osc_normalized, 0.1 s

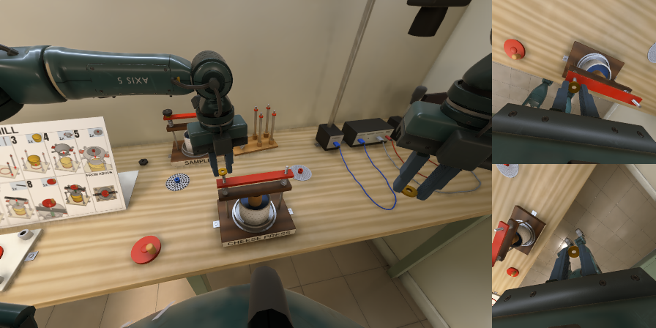R 332 -234 319, 0 0 -100, -42 -91 0, 21. L 434 90 235, 1 0 -100, 41 -91 1, 21. Base. Head 5 42. Camera 113 7 546, 74 6 -67, 9 -100 0

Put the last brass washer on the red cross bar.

[0.000, 0.000, 0.000, 0.000, 0.000, 0.000, 0.66, 0.003, -0.001, -0.010, 0.007, 0.001, -0.007, 0.65, 0.000, 0.000, 0.000, 0.000, 0.000]
